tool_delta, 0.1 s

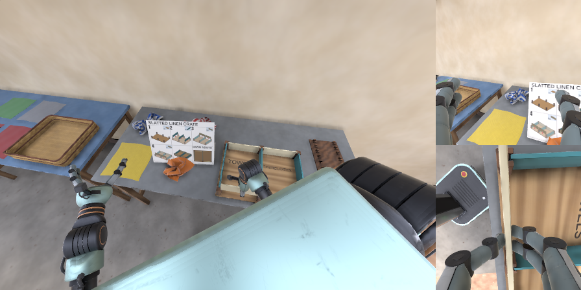R 125 746 248, 1 100 3, 17 -3 99, 1, tips 0 -10 144, 12 9 146, -12 9 146. L -420 469 237, -32 5 95, 94 17 31, 126, tips 0 75 145, 12 -74 147, -12 -74 147. Base. Head -25 55. Camera 903, 0 82 57, 100 0 0

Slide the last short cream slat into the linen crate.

R500501503500500500499t500526484i500477488m500478488 L500500500 B500500500 E501500
